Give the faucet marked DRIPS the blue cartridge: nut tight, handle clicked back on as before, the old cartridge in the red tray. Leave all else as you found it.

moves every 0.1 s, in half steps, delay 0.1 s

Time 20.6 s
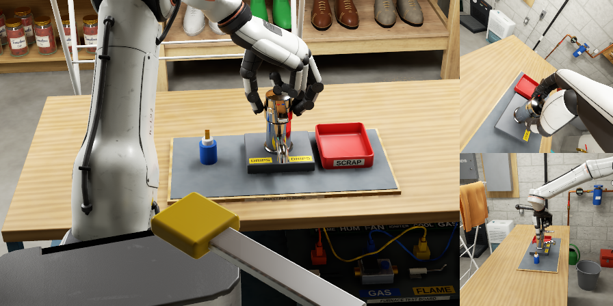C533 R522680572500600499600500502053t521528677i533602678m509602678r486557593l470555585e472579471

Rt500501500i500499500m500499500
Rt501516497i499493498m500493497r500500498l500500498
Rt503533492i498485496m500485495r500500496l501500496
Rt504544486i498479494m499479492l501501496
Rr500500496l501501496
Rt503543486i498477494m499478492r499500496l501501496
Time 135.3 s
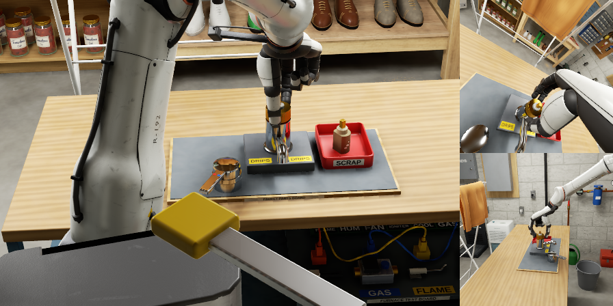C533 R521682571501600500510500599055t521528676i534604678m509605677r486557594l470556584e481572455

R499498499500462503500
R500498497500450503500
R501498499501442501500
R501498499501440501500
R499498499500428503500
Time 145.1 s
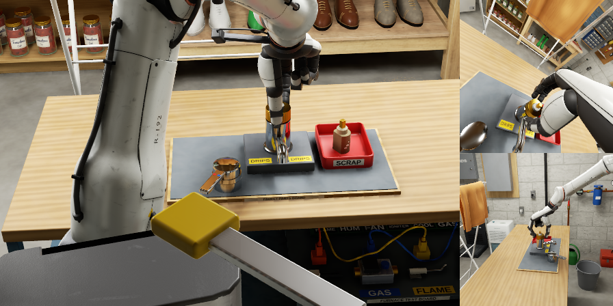C533 R521682571501600500504500600055t521528676i534604678m509605677r486557594l470556584e481572455

R501498499501450501500
R500498500500442503500
R500498500500438503500
R499498499500430503500
R500500497500418503500
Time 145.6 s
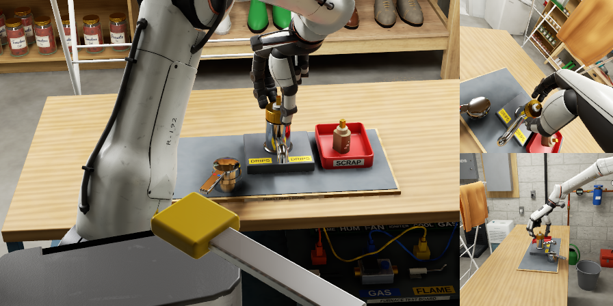C533 R521682571502600501450500587055t521528676i534604678m509605677r486557594l470556584e490579463

R501500499500412503500
R503500497497414503500
R503500497497416503500
R500500497497424503500
R499500499496436502500
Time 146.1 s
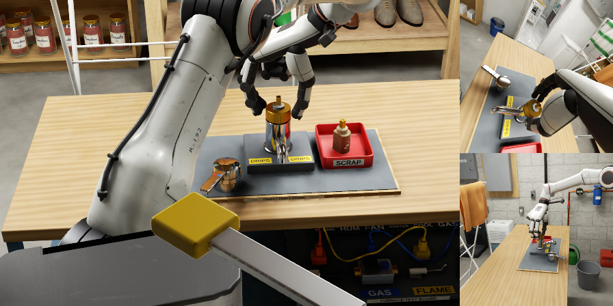C533 R521682571501600502405500532055t521528676i534604678m509605677r486557594l470556584e499594477

R497500497496456502500
R497500497496472502500
R498498496497488500500
hold
R498498496
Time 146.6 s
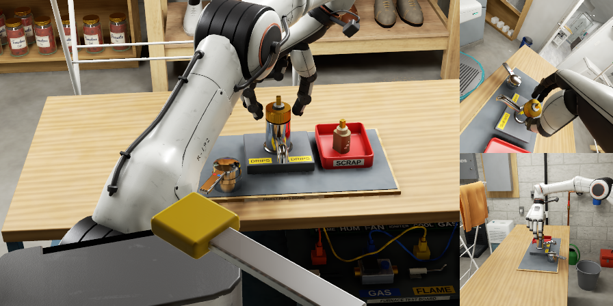C533 R521682571500600501400500502055t521528676i534604678m509605677r486557594l470556584e502608486

hold
Rt500503500i500497500m500497500
Rt500504500i500496500m500496500
Ri500496500m500496500
Rt500503500i500496500m500496500
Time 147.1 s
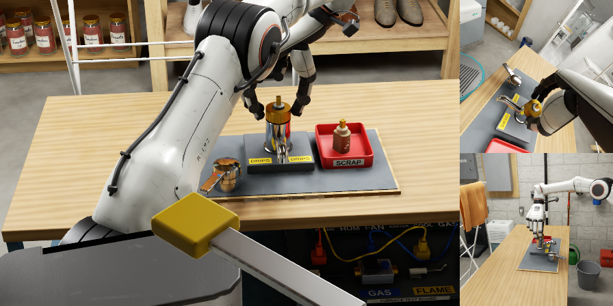C533 R521682571500600501400500502049t521531676i534601678m509602677r486557594l470556584e502608487

R499498499500502500500t500498500i500496500m500496500
R499498499500506500500i500496500m500496500
R500498497500512500500i500496500m500496500
R498496496500530500500i500501500m500496500
R498498496500550500500t500501500i499500500m499500500
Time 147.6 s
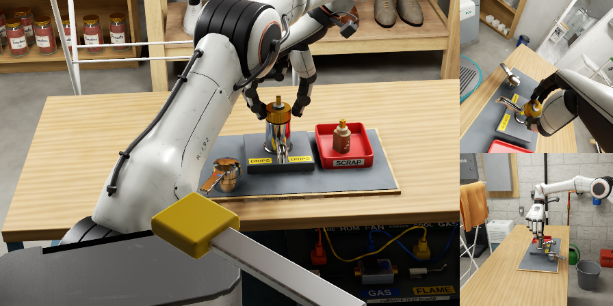C533 R521682571500600500401500514045t521530676i534596678m509596678r486557594l470556584e502604484

R500498497501568499500t501518497i499492498m499493497r500500498l500500498
R500496497501578499500t503534491i498483495m499486494r500500496l500500496
R498494496503584497500t504542486i498479494m499480492r500500496l501500496
R497494497504588498500r500500496l501501496
R497494497504586498500t505541486i497479494m500479492r500500496l501501496
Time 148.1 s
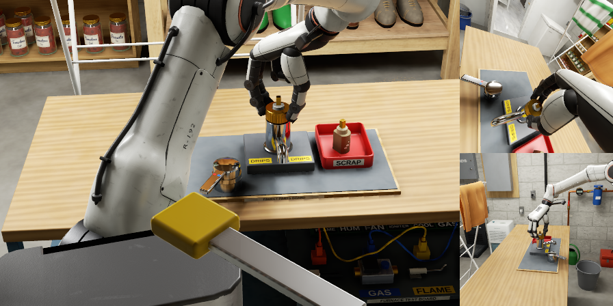C533 R521682571500600499436501577038t521535676i534594677m508594677r486557589l470556580e494584468

R498494496503582497500t505542486r500500496
R497494497503574497500r500501496l500501497
R496496496503562497500t505541486i497478493r500501496l500501497
R496496496501550496500
R496496496500546497500r499501497l500501497
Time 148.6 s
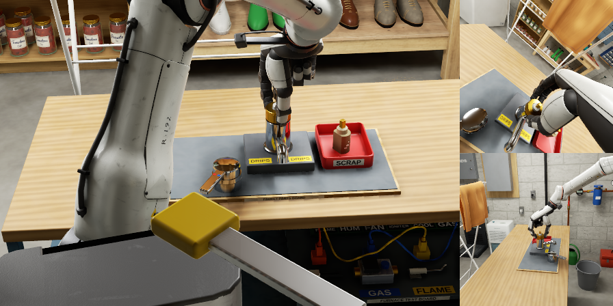C533 R522682571500600500494500600038t520535676i534594678m509595677r486558583l470558575e484573457

R497496494500544497500
R496496496500540497500
R496496496499536499500t506541486r500502498l500501499
R496496496499532499500
R496496496499532499500
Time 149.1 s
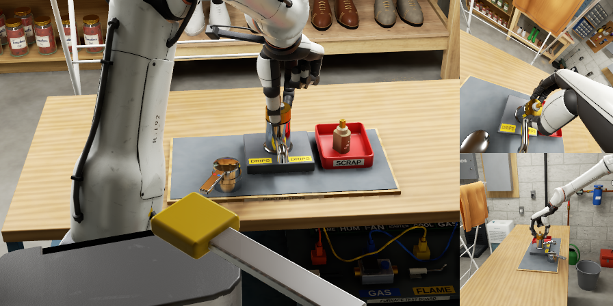C533 R522682571500600500531500595038t521535676i534594678m509595677r486560580l469559572e478571454

R496496496499532499500r499502499
R496496496499534499500
R496496496499536499500
R496496496499536499500
R497496497499536499500
